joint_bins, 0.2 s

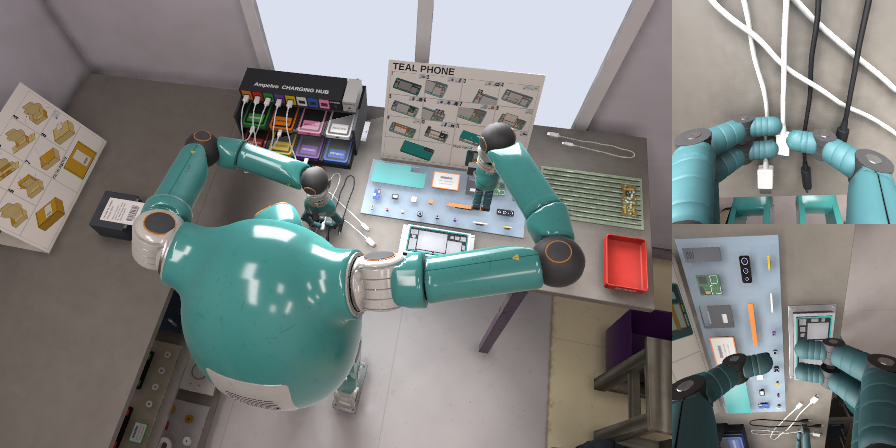R joints 48 99 -40 113 -79 86 29, 360 -428 193, -1 0 -100, -100 -1 1, 18, tips 0 -18 129, 12 17 130, -12 17 131. L joints 77 26 -84 107 -110 81 2, 312 -13 -1, -2 0 -100, -10 -100 0, 4, tips 0 11 127, 12 -10 129, -12 -12 129. Torso joints 485. Base. Camera -354 -322 1348, 44 18 -88, 21 -97 -9

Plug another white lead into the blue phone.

128 128 128 128 128 128 128 37 128 128 128 128 128 128 128 128 128 130 129 130 130 131 130 129 0 128 128 128 128 128 128 128 129 128 128 128 128 128
